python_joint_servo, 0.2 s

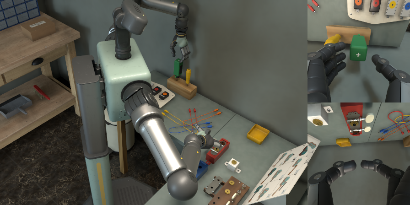R joints 38 83 -82 140 4 -30 -26, 442 -187 172, 68 45 -58, -55 83 0, 7, tips 0 -14 129, 23 103 129, 0 11 131, -23 103 129. L joints 131 64 -134 104 -80 15 67, 477 431 255, -1 0 -100, -54 84 0, 52, tips 0 36 145, 23 -34 147, 0 -34 147, -23 -34 147. Torso joints 797. Base. Camera -155 -1132 1346, 22 72 -66, 96 -28 2
right.servo_j([0.657, 1.449, -1.440, 2.448, 0.071, -0.529, -0.449])
right.gripper.move(0.007)
right.move_thumb(0.000, -0.014, 0.129)
right.move_index(0.023, 0.103, 0.129)
right.move_middle(0.000, 0.011, 0.131)
right.move_ring(-0.023, 0.103, 0.129)
left.servo_j([2.278, 1.117, -2.343, 1.820, -1.392, 0.259, 1.177])
left.gripper.move(0.052)
left.move_thumb(0.000, 0.036, 0.145)
left.move_index(0.023, -0.034, 0.147)
left.move_middle(0.000, -0.034, 0.147)
left.move_ring(-0.023, -0.034, 0.147)
torso.move(0.797)
base.move(0.000, 0.000, 0.000)

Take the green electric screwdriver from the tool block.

right.servo_j([0.654, 1.451, -1.441, 2.452, 0.078, -0.529, -0.455])
right.move_thumb(0.000, -0.014, 0.128)
right.move_middle(0.000, 0.012, 0.132)
left.servo_j([2.204, 1.119, -2.346, 1.799, -1.327, 0.225, 1.168])
left.gripper.move(0.043)
left.move_thumb(0.000, 0.027, 0.144)
left.move_index(0.023, -0.029, 0.146)
left.move_middle(0.000, -0.029, 0.146)
left.move_ring(-0.023, -0.029, 0.146)
